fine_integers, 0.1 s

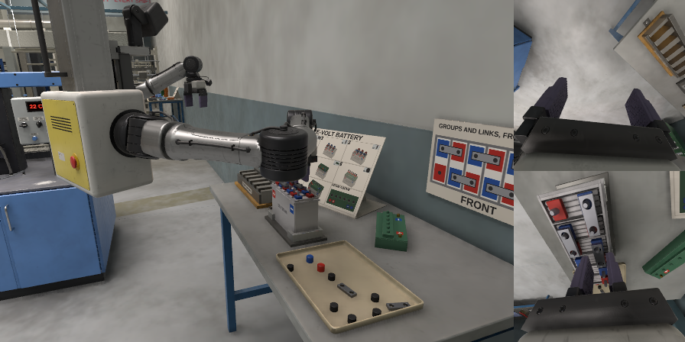R 421 -436 173, 0 -1 -100, 87 -49 0, 24. L 549 233 368, 0 0 -100, 0 -100 0, 94. Base. Camera -394 -1015 477, 70 66 -27, 68 -74 -3
42060,-43644,17305,27035,15916,-58,2359,54854,23250,36784,-31413,-2,-5,9400,0,0,0

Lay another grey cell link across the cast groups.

40277,-46131,18705,26895,16151,-57,2759,54829,23229,36762,-31415,-2,-1,9400,10,7,2
